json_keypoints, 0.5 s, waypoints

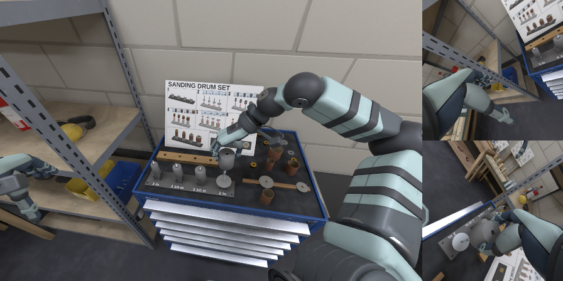R 408 -205 180, 0 0 -100, 37 93 0, 43, tips 13 11 104, 20 67 105, 6 67 105, -9 35 48. L 398 197 273, 1 -1 -100, -100 0 -1, 81, tips 13 10 103, 18 -89 104, 3 -89 105, -11 -90 102. Base. Camera 129 -34 549, 67 -29 -68, -39 -92 0
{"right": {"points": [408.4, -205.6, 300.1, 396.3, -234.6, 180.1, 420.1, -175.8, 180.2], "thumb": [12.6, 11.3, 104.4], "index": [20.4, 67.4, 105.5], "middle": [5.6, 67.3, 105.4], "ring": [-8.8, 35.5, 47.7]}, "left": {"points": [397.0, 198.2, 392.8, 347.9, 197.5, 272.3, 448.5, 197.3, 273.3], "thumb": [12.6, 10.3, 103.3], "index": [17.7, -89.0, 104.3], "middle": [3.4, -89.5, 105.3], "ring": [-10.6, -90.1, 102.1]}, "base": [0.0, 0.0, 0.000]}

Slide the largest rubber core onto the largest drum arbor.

{"right": {"points": [407.8, -203.8, 262.3, 398.3, -226.0, 142.2, 416.6, -180.9, 142.3], "thumb": [13.5, 26.0, 102.4], "index": [19.7, 59.8, 104.6], "middle": [5.5, 60.0, 104.1], "ring": [-8.7, 35.5, 47.6]}, "left": {"points": [397.1, 198.5, 392.7, 348.0, 197.8, 272.2, 448.6, 197.5, 273.2]}}
